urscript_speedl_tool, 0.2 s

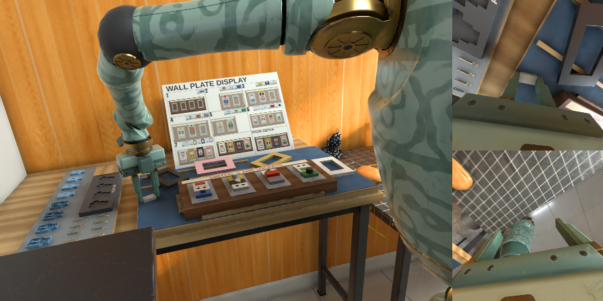R 693 294 825, 0 100 0, 99 0 -12, 110. L -236 372 728, 0 100 0, 86 0 52, 33. Base. Camera 408, -3 34 94, 100 8 0

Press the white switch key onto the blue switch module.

speedl(in_tool([0.000, 0.000, 0.000, 0.00, 0.00, 0.00]), a=5) # right
rq_move(0) # right
speedl(in_tool([0.001, 0.000, 0.003, 0.00, 0.00, 0.00]), a=5) # left
rq_move(204) # left
set_base([0.000, 0.000, 0.00])
